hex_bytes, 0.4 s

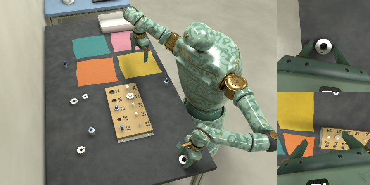R 5 844 1108, 0 100 0, 57 0 -82, 110. L 219 1059 581, -25 97 -2, -9 0 100, 64. Base. Camera 1078, 0 72 69, 100 0 0

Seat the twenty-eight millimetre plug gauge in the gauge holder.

81280F8108048177F20008017F78097FA7FA7FFAAF800800800
